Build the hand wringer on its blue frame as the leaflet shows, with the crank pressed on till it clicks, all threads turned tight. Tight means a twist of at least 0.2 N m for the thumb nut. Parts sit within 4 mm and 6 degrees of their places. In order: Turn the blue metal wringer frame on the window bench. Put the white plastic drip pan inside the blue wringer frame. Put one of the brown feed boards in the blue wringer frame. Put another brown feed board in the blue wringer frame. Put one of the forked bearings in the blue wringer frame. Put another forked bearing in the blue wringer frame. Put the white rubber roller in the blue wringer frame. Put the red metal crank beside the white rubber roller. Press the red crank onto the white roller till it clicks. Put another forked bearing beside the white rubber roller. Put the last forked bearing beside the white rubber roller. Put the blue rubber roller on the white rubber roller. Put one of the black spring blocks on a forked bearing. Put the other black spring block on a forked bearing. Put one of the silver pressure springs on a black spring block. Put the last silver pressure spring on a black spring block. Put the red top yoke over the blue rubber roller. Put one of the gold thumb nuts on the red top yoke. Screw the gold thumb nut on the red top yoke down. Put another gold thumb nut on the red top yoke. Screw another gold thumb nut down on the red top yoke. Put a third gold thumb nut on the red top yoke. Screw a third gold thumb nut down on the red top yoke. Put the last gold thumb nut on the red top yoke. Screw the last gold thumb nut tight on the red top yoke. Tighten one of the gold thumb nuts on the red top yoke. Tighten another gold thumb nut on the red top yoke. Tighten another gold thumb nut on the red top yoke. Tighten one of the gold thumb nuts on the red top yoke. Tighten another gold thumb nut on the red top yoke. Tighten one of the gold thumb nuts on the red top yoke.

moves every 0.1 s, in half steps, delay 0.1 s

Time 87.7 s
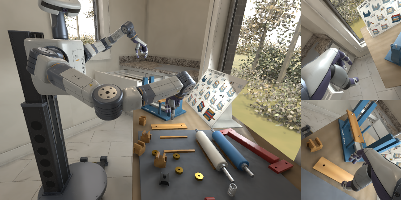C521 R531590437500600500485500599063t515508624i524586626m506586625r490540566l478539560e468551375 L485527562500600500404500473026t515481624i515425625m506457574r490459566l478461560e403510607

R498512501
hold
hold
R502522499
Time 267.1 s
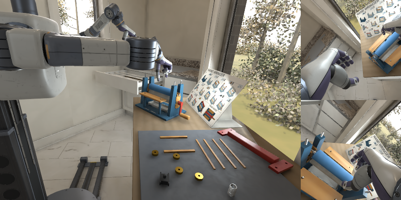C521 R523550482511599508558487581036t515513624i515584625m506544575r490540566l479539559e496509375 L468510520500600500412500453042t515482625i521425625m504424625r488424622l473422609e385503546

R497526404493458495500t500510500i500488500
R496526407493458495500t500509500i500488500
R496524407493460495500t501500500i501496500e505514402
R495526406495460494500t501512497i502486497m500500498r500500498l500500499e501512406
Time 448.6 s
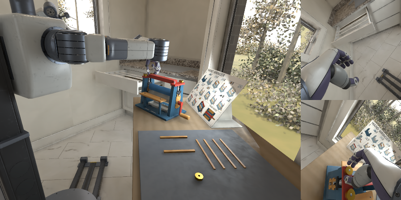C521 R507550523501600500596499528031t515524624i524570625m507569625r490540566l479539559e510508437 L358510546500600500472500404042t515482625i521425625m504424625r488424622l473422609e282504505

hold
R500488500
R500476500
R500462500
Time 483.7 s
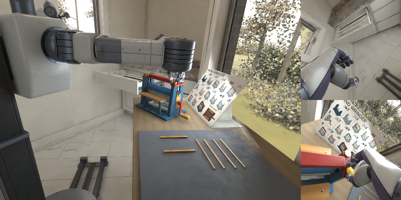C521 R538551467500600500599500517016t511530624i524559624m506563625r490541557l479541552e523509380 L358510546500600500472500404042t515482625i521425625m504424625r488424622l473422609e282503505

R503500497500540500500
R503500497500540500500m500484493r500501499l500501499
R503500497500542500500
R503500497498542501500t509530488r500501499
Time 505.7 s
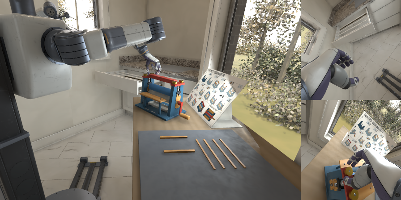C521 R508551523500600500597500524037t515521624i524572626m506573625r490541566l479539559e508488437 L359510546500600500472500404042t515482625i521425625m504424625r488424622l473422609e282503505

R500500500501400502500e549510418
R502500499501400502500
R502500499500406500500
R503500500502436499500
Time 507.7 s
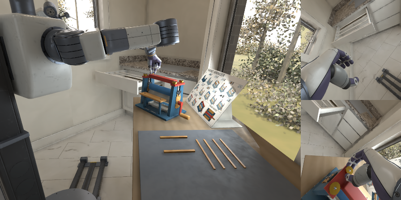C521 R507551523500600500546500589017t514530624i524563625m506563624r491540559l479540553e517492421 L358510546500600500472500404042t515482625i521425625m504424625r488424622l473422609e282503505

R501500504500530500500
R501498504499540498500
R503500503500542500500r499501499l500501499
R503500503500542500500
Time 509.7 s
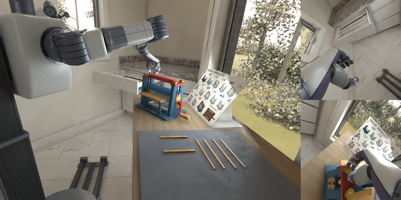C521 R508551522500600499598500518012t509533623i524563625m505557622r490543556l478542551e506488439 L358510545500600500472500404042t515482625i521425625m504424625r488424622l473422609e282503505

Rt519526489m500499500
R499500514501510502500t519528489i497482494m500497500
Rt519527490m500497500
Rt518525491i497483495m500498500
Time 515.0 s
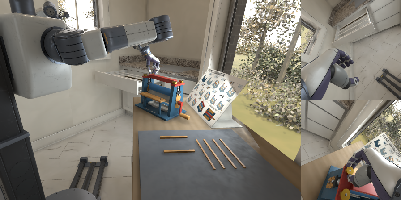C521 R507551523500600500587500550016t507531623i524560624m505564624r490542556l478542551e510488433 L358510546500600500472500404042t515482625i521425625m504424625r488424622l473422609e282503505

R503500503500542500500
R503500503500530500500t517530488
R504500502
hold
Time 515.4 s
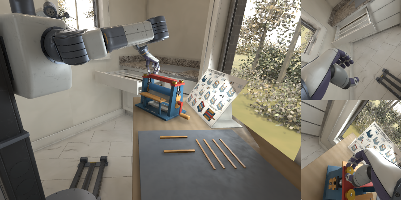C521 R507551524501600500596499529016t514531624i524560624m505564624r489542556l478542551e507489438 L358510546500600500472500404042t515482625i521425625m504424625r488424622l473422609e282503505

hold
R504500502500512500500
R504500502500524500500
R506500501500530500500e482496522
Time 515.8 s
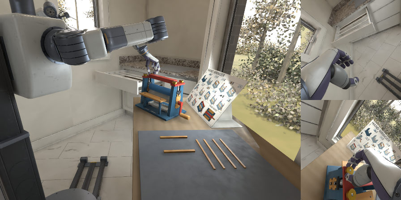C521 R507551524501600499597500523016t514531624i524560624m505564624r489542556l478542551e506489439 L358510546500600500472500404042t515482625i521425625m504424625r488424622l473422609e282503505

R506500501502530499500
R507500499502522499500m501486494r500501500
R505500496500512500500t499526489i498488496m501482492
Rt493515494i499491497m500486495
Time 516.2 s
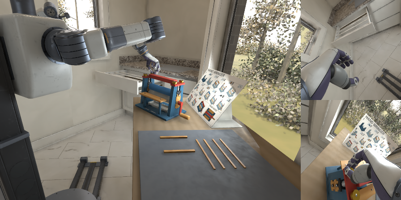C521 R508551524501600500600499510000t527548618i523556623m506561623r490543556l478542551e504488442 L359510547499600500472500404042t515482625i521425625m504424625r488424622l473422609e282503505

Ri499490497m499487495
Rt491513495i498491497
Rt492509496i498493497m500490496l500500501
Rt491495502i499502500m501498499r500500503l501498502
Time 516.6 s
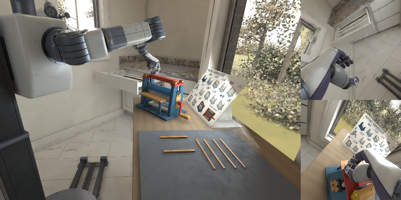C521 R508551525501600500600499509000t527548619i523556624m505561624r490543556l478542551e504488442 L359510546499600500472500404042t515482625i521425625m504424625r488424622l473422609e282503505

Rt489479504i501512501m501508500r501496506l500499504
Rt488474505i501515501m501512501r501496507l501498505
Rt486470505i501512501m501512501r500498506
Rt484467505m500506501l500500502
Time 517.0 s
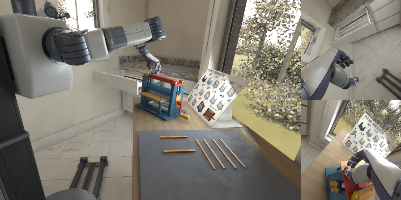C521 R509550525501600501600499509014t526542619i524571625m506571625r490539563l479539556e504488442 L359510547499600500472500404042t515482625i521425625m504424625r488424622l473422609e282503505

Rt482465504m500501500l500500502
Rt481468502r500501502
Rt497496500l501499502
Rt505510501r500500501
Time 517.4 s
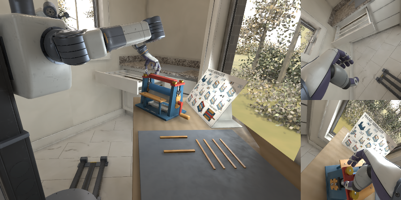C521 R507550523501600500600499509050t508507624i524572625m506573625r490540566l479539558e504489442 L358510546500600500472500404042t515482625i521425625m504424625r488424622l473422609e282503505

Rt507513501l500500501
Rt505509500
hold
hold
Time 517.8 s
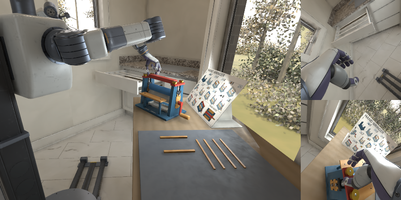C521 R507551524501600500600499509037t515520624i524572625m506573625r490540566l478539559e504488442 L358510546500600500472500404042t515482625i521425625m504424625r488424622l473422609e282503505

Rt500501500
hold
hold
hold
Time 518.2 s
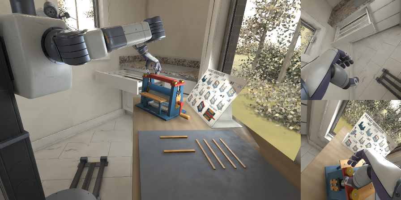C521 R507551524501600500600499509036t515521624i524572625m506573625r490540566l478539559e504489442 L359510546500600500472500404042t515482625i521425625m504424625r488424622l473422609e282503505

R499478498
R502458499500498500500
R508446491500488500500
R518456480500478500500
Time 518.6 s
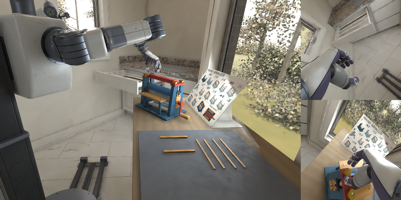C521 R508545523501600500599499512036t515521624i524572625m506573625r490540566l478539559e504486440 L358510546500600500472500404042t515482625i521425625m504424625r488424622l473422609e282503505

R527472470500468500500
R532490466500462500500
R532498463500458500500e540496429
R530500465500456500500
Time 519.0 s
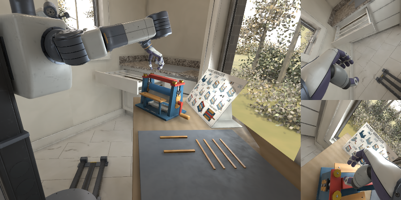C521 R513541517501600500594499534036t515521624i524572625m506573625r490540566l478539559e511485429 L359510546500600500472500404042t515482625i521425625m504424625r488424622l473422609e282503505

R530500465500458500500
R532502463500458500500
R533502465501458502500
R533502465501458502500
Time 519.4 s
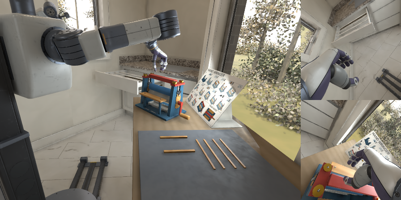C521 R519541511501600500581499559036t515521624i524572625m506573625r490540566l478539559e518487415 L358510546500600500472500404042t515482625i521425625m504424625r488424622l473422609e282503505

R533502465500458500500
R532500463500458500500
R530500465500458500500
R532500466498458501500e510512440
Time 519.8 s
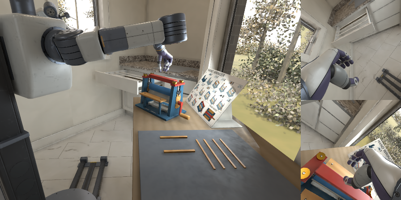C521 R525542504501600500562500579036t515521624i524572625m506573625r490540566l478539559e522491402 L358510546500600500472500404042t515482625i521425625m504424625r488424622l473422609e282503505

R533502465498458501500
R533502465500458500500
R532502463500458500500
R532502463500458500500
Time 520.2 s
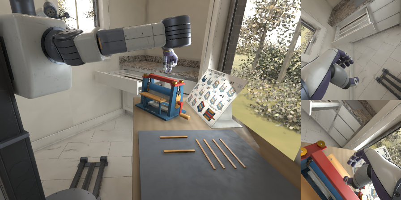C521 R531542497500600500538500592036t515521624i524572625m506573625r490540566l478539559e523494392 L358510546500600500472500404042t515482625i521425625m504424625r488424622l473422609e282503505

R533502465500458500500
R533502465500458500500
R533502465500458500500
R533502465500456500500
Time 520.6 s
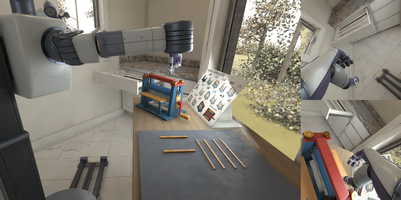C521 R537542491500600500512500599036t515521624i524572625m506573625r490540566l478539559e523497386 L358510546500600500472500404042t515482625i521425625m504424625r488424622l473422609e282503505

R533500465500456500500
R530500465500456500500
R530502465499458498500e500504497
R532502466499458498500e500500503
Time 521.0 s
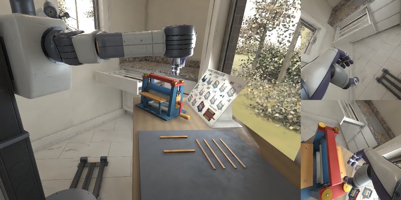C521 R543542484500600500484500599036t515521624i524572625m506573625r490540566l478539559e523500384 L358510546500600500472500404042t515482625i521425625m504424625r488424622l473422609e282503505

R532502466500460500500
R529502469500462500500
R522502477500470500500
R514500483500478500500
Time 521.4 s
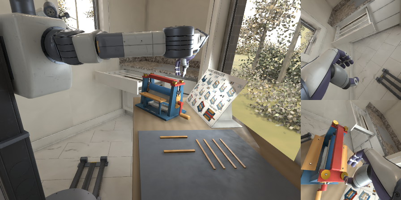C521 R548543478500600500460500592036t515521624i524572625m506573625r490540566l478539559e524500386 L359510546500600500472500404042t515482625i521425625m504424625r488424622l473422609e282503505

R508500491
hold
hold
hold
R500514500
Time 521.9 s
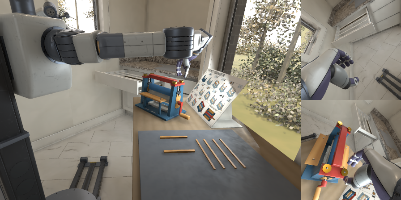C521 R549543477500600500456500590036t515521624i524572625m506573625r490540566l478539559e524500386 L358510546500600500472500404042t515482625i521425625m504424625r488424622l473422609e282503505

R501526502
R501532502
R501528502
R498526501
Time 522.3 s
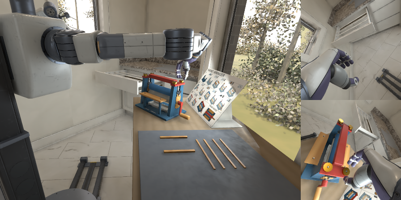C521 R550548477500600500456500590036t515521624i524572625m506573625r490540566l478539559e524502386 L358510546500600500472500404042t515482625i521425625m504424625r488424622l473422609e282503505

R500522500
R500514500
hold
hold
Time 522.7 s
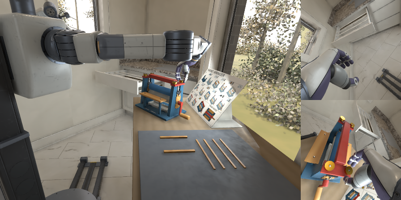C521 R550551477500600500456500590036t515521624i524572625m506573625r490540566l478539559e524503386 L358510546500600500472500404042t515482625i521425625m504424625r488424622l473422609e282503505

hold
R497500500t500512500i500489500m500489500
R496500501m500488500
Rt500503500i500499500m500499500
Rt501511496i499498498m500498498r500500498l501500499
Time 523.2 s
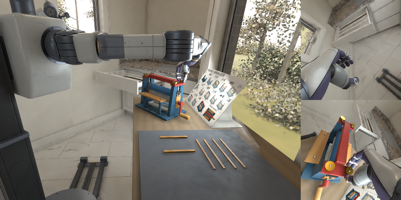C521 R549551477500600500456500590022t514527625i524564626m506564626r490540566l478539559e524503386 L359510546500600500472500404042t515482625i521425625m504424625r488424622l473422609e282503505

Rt503523491i498492496m499492495r500500497l501500497
Rt504531487i498486495m499487494r500500497
R497498503r500500497l501500497
Ri499487496m500489496r500500497
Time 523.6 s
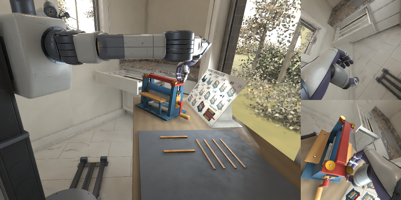C521 R550551477500600500456500590018t514531623i523564624m506563623r490540563l479539556e524503386 L359510546499600500472500404042t515482625i521425625m504424625r488424622l473422609e282503505

Rr500500497l500500498
R495498504500502500500r500500497l500500498
R495498504500514500500l500500498
R495498504500528500500t504529488r500501497l500501498
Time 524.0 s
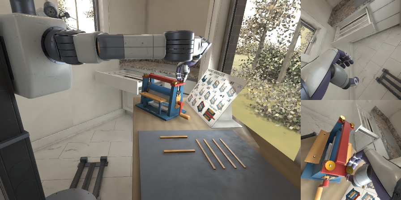C521 R550551477500600500459500591018t514530623i524563624m506563624r490540560l479539554e524503385 L359510546499600500472500404042t515482625i521425625m504424625r488424622l473422609e282503505

R495498504500538500500
R495498504500542500500
R497498505500542500500r500501499l500501499e496490473
R498498504500542500500
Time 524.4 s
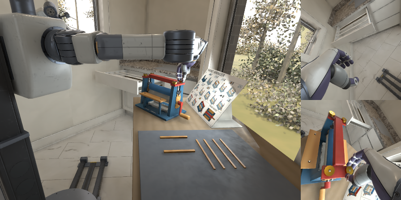C521 R549551477500600499483501599017t513530623i524563624m506563624r490541557l479540552e523503380 L359510546499600500472500404042t515482625i521425625m504424625r488424622l473422609e282503505

R498498504500542500500
R498498504502542499500t506529488r499501499l500501499
R498498504502542499500
R498498504500542500500
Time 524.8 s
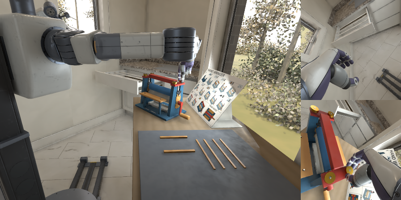C521 R549551477500600500510500600017t513530623i524563624m506563624r490542556l478542551e523502376 L359510546500600500472500404042t515482625i521425625m504424625r488424622l473422609e282503505

R499498506500544500500
R499498506500544500500
R499498506502544499500
R499498506500542500500
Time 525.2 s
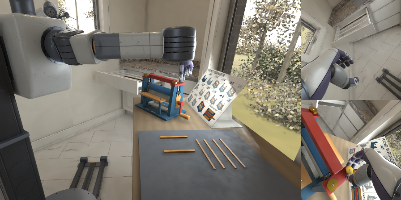C521 R549551477500600499537500593017t513530623i524563624m506563624r490542556l478542551e522502375 L358510546500600500472500404042t515482625i521425625m504424625r488424622l473422609e282503505

R499498506500542500500
R501498504500542500500
R501498504500544497500t508530488i497488496r500501499e501488514
R501498504500544497500
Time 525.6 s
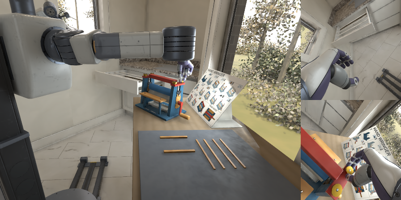C521 R549551477500600499560500580018t513530623i524562624m506564624r490542556l478542551e523501376 L358510546500600500472500404042t515482625i521425625m504424625r488424622l473422609e282503505

R504498505500544500500
R506498501500542500500t505528488m499487494
R506498501500542500500
R507498499499540498500
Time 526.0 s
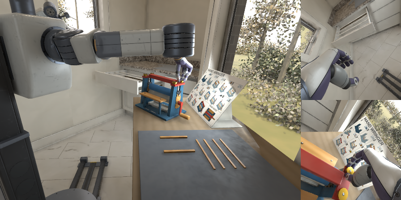C521 R549551478500600499579500561016t516531624i523560624m506564624r490543556l478542551e523499379 L358510546500600500472500404042t515482625i521425625m504424625r488424622l473422609e282503505

R506498498500530500500
R506498498
hold
hold
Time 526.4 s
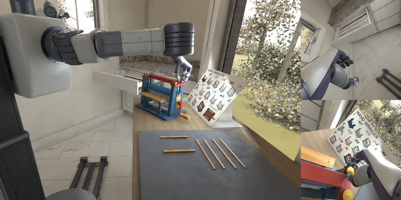C521 R549551478500600500586500551016t515531624i523560624m506564624r490543556l478542551e523499382 L358510546500600500472500404042t515482625i521425625m504424625r488424622l473422609e282503505

Rt505528488i499491497m500486494
hold
R506498498499510498500
R506500498499524498500
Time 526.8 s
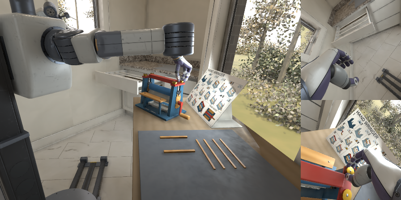C521 R549551478500600499587500550016t515531623i523560624m506565624r490543556l478542551e523499382 L358510546500600500472500404042t515482625i521425625m504424625r488424622l473422609e282503505

R506500498499528498500
R506500498502520499500
R507498496500510500500
hold
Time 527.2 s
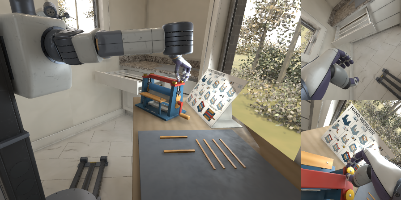C521 R549551478500600500592500539016t513531623i523559624m507565625r490543556l478542551e523498385 L358510546500600500472500404042t515482625i521425625m504424625r488424622l473422609e282503505

hold
Rt506522492i499494498m499488495
Rt502508498i500498499m500496498
Rt500499500i500501500m500501500
Rt500497500i500503500m500503500
